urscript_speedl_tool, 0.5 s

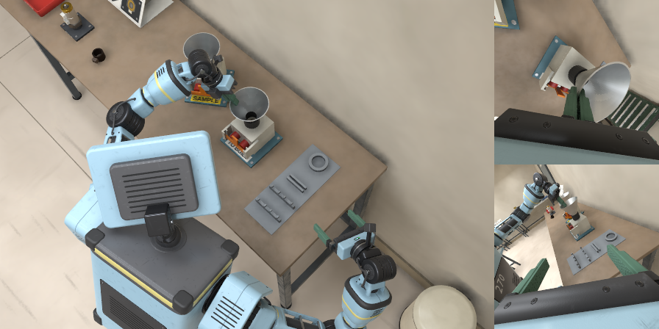R 131 1556 524, -49 37 79, 87 25 42, 110. L -177 1619 988, 43 89 -16, 82 -46 -34, 2. Base. Camera 2701, -7 91 42, 100 8 0

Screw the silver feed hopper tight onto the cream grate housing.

speedl(in_tool([0.000, 0.000, 0.000, 0.00, 0.00, 0.00]), a=5) # right
rq_move(0) # right
speedl(in_tool([0.000, 0.000, 0.002, 0.00, -0.01, -0.01]), a=5) # left
rq_move(212) # left
set_base([0.000, 0.000, 0.000])
